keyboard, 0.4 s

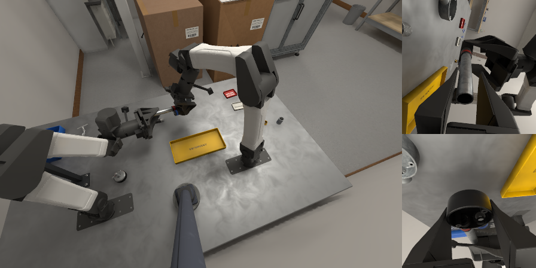R -81 534 459, -44 86 -27, 51 -1 -86, 64. L -192 509 414, 86 16 49, 12 -99 12, 35. Camera 630, 0 86 51, 100 0 0

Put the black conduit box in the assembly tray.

R> x10 L> d2 f2 s1 k38 q7 l22
